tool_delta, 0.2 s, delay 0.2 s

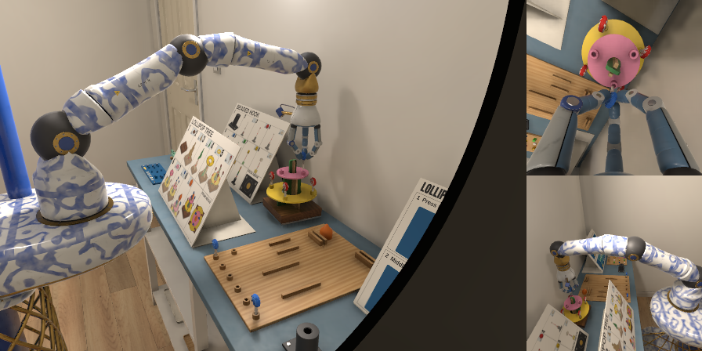R 124 338 1032, 1 100 0, 92 -1 39, 11, tips 0 -15 147, 11 6 147, -11 6 146. Base. Camera 1345, 0 37 93, 100 0 0

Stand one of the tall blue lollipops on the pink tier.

R502504503503496494489t500505498i499496499m500498500 B500500500
